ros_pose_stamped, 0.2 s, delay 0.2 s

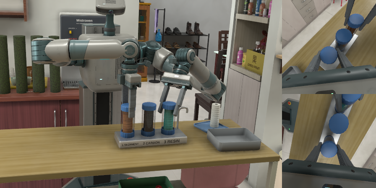R 616 -88 137, 0 0 -100, 100 6 0, 57. L 645 77 134, 36 -45 -82, -78 -62 0, 58. Camera 1901 -567 607, -89 37 -28, 37 93 4
right_pose: {position: {x: 0.6164, y: -0.0885, z: 0.1367}, orientation: {x: -0.684, y: -0.729, z: 0.001, w: 0.002}}
right_gripper: {position: 0.0575}
left_pose: {position: {x: 0.6448, y: 0.0772, z: 0.1335}, orientation: {x: 0.858, y: -0.416, z: 0.271, w: 0.130}}
left_gripper: {position: 0.0582}

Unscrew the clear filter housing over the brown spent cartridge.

right_pose: {position: {x: 0.6174, y: -0.0880, z: 0.1368}, orientation: {x: -0.471, y: -0.882, z: 0.001, w: 0.002}}
right_gripper: {position: 0.0475}
left_pose: {position: {x: 0.6435, y: 0.0761, z: 0.1335}, orientation: {x: 0.858, y: -0.416, z: 0.271, w: 0.130}}
left_gripper: {position: 0.0542}
